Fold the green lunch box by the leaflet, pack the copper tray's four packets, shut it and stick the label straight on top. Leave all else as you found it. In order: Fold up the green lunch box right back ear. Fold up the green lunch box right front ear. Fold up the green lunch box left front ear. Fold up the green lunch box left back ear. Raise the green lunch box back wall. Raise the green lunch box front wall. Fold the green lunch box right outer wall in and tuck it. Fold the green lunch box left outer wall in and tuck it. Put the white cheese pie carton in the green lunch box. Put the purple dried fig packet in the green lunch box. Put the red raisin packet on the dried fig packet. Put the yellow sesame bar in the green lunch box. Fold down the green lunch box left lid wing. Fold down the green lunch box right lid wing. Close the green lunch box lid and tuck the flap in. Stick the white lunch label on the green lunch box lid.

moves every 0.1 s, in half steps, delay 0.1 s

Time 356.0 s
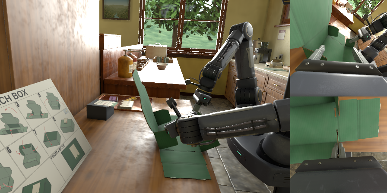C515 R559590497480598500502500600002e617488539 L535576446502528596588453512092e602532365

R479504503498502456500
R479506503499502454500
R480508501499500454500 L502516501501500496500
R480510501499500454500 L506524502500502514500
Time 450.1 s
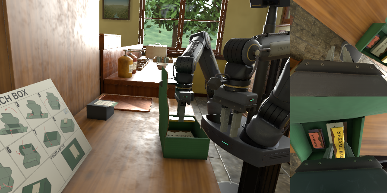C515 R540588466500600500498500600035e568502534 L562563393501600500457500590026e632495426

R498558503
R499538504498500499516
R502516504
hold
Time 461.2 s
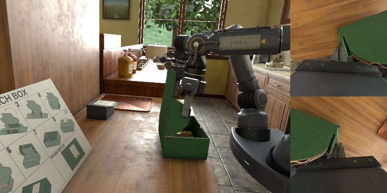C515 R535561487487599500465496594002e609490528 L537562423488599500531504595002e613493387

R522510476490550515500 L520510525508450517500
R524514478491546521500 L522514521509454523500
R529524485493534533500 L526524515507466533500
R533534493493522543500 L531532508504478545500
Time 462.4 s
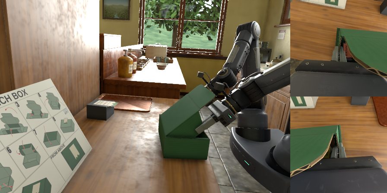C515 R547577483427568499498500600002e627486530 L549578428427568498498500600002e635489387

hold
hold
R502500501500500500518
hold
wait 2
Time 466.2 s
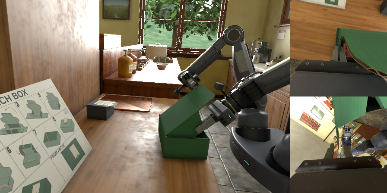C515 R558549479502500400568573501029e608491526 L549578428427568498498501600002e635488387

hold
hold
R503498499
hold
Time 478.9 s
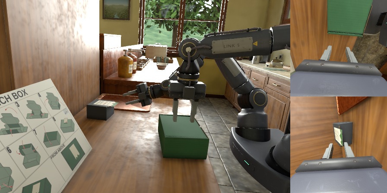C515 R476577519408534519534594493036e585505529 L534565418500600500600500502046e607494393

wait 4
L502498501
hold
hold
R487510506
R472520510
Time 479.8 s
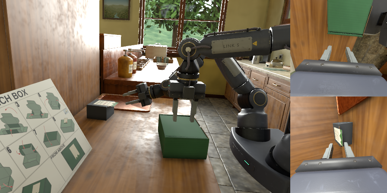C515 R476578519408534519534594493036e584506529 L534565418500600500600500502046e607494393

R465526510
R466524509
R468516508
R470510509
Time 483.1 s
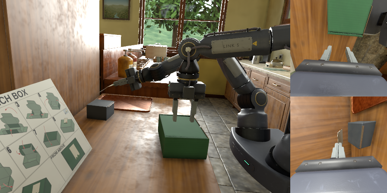C515 R462559523408535519534594493000e585504523 L534565418500600500600500502046e607494393

hold
hold
R502500501
hold
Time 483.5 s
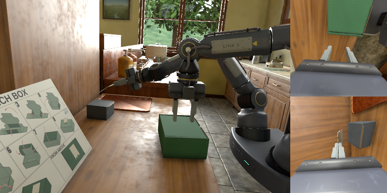C515 R462559523408535519534594493000e585504523 L534565418500600500600500502046e607494393

hold
hold
R541498477500498500500
R580500454500494500500
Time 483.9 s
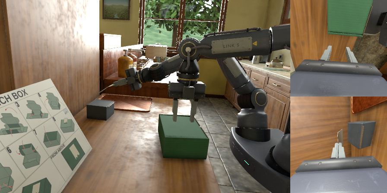C515 R464559522408535519534594493000e587502524 L533565418500600500600500502046e607494393

R598496442502492501500 L504498501
R594500444500494500500
R592500443500494500500
R595500442500492500500
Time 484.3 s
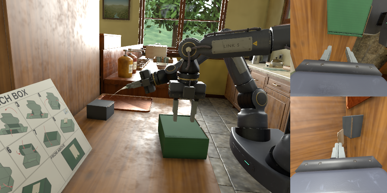C515 R484559509407534514534594495000e599495526 L534565418500600500600500502046e607494393

R595500445500492500500
R594500444500494500500
R595500442500494500500
R595500442500494500500
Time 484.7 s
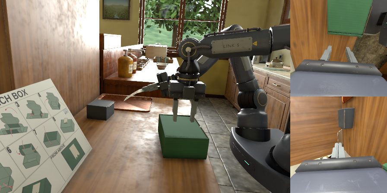C515 R504559497406534509534594497000e609490528 L534565418500600500600500502046e607494393

R593500446500494500500
R593500446500492500500
R593500446500494500500
R594500444500494500500
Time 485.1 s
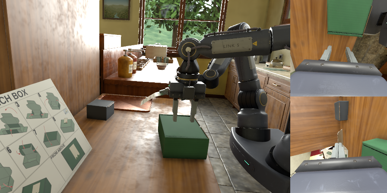C515 R523559486406534504534594499000e617488528 L534565418500600500600500502046e607494393

R588502442501494498500
R580504443501494498500
R568508439500496500500
R555514438
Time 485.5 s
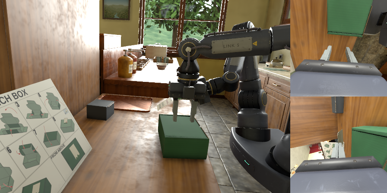C515 R541561472406534500534594500000e619487525 L534565418500600500600500502046e607494393

R537520440498498499500
R527522441
R518524443
R514522445
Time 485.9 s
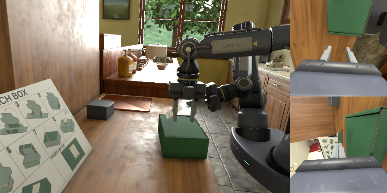C515 R546565461406534499534594500000e614488513 L534565418500600500600500502046e607494393

R510514466
hold
R503498499
hold
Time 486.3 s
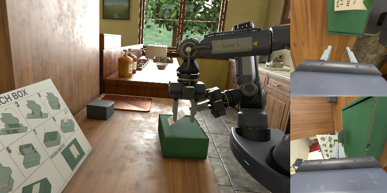C515 R547567456406534499534594500000e612489508 L534565418500600500600500502046e607494393

R502500501
R503510499
R501522498502498501500
R504528498
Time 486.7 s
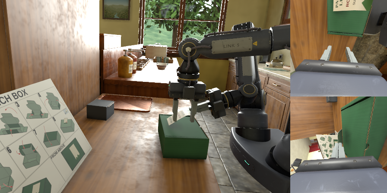C515 R547570456406534499534594501000e610489506 L534565418500600500600500502046e607494393

R509528501
R512528500
R513530502
R513530502
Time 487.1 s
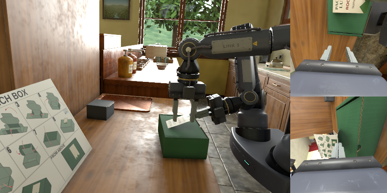C515 R549576456406534498534594501000e607491501 L534565418500600500600500502046e607494393

R511528502500500500513
R508516503
hold
hold
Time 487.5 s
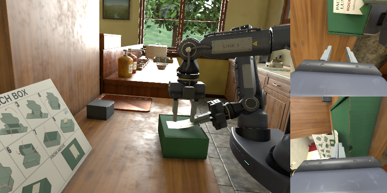C515 R550580456406534498534594501013e606493497 L534565418500600500600500502046e607494393

R504498501
R521492501
R538484503
R545472512501500496500
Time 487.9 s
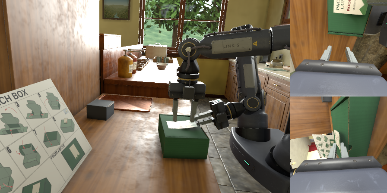C515 R554578456406534498534594501013e608492498 L534565418500600500600500502046e607494393

R540464526499502490500 L503500509500500500473
R530452546501502484500 L508508546
R521448564501500479540 L515518586501500503500
R506452578500500478540 L518522607
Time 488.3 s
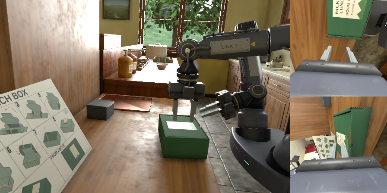C515 R560569464410544499544590501013e620486518 L535567427500600500600500502046e606494396

R496464586499500483540 L518522607501502503500
R489472591500500486540 L517524606501502503500e479502546
R485474596500500486533 L517526602
R483474596500500486500 L514534578
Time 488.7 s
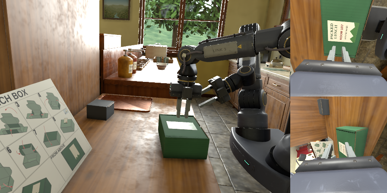C515 R558563484416555499555584501053e638488543 L539572449498600499600502501019e601494405

R484476594501500484500 L510546547502500501500
R484476594503500485500 L506550523
R485476588502500487500 L505544508
R491484554 L501532498
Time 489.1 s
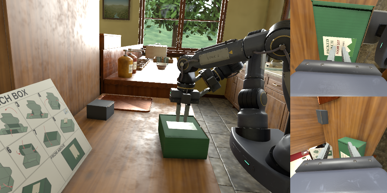C515 R555558503423563499563577501060e655494553 L540582456498600500600502501019e597496409

L499520497
R502498501 L501496498
L502478497500500500540
L501478498502500501540
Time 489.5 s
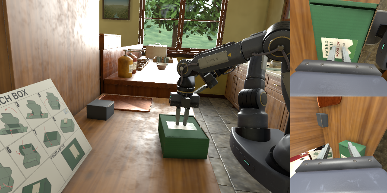C515 R554557506423564499564577501060e656495554 L540582456497600500600503501019e597496409

L503488499502500501540
L503496499500500500540
L501498498500500500540
L501500498500500500540
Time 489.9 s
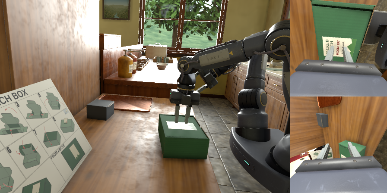C515 R554557506423564499564577501060e656495554 L540581456497600501600503501044e598496408

L501500498500500500532
L503498499
hold
hold
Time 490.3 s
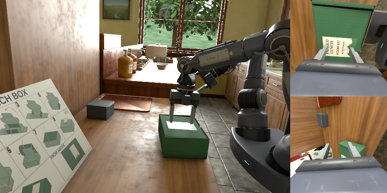C515 R554557506423564499564577501060e656495554 L540581456497600500600503501076e598496408

L500500500
L500506500
L503514499
L503518499
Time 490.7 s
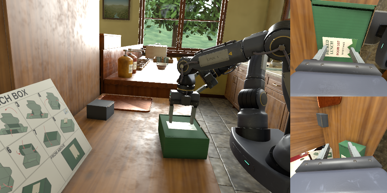C515 R554557506423564499564577501060e656495554 L540583456497600501600503501076e597496408

L501512498
L501482498
L503450495500500500524
L505430482
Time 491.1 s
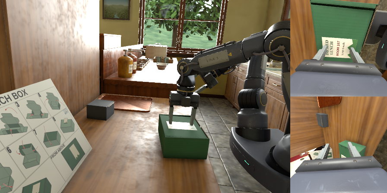C515 R554557506423564499564577501060e656495554 L540579455497600500600503501076e598495408

L509432465
L511440447
L512450434499500497500
L512452427
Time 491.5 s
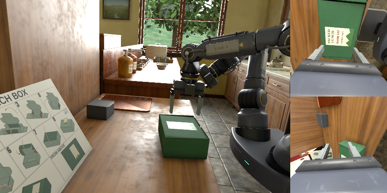C515 R554557506423564499564577501060e656495554 L541567445498600501600502501099e606492401

L513452425499500497500
L514454428499500497500
L512456434499500497500
L508472458
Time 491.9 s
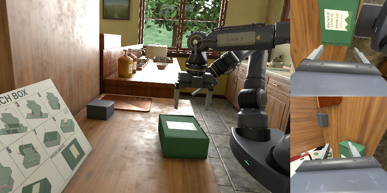C515 R554557506423564499564577501060e656495554 L544557430500600501600500501099e614491395

hold
hold
hold
L503498499
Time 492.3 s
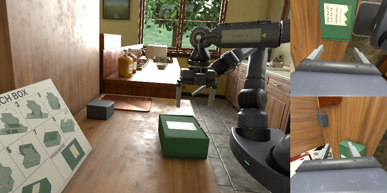C515 R554557506423564499564577501060e656495554 L544556428500600500600500501099e614491394

hold
hold
hold
hold
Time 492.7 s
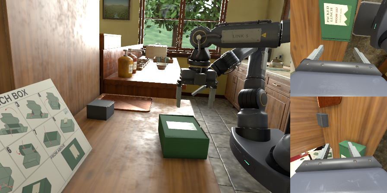C515 R554557506423564499564577501060e656495554 L544556428500600500600500501099e614490394

hold
hold
hold
hold
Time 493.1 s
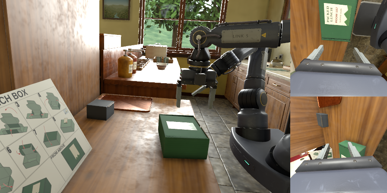C515 R554557506423564499564577501060e656495554 L544556428500600500600500501099e614490394

done
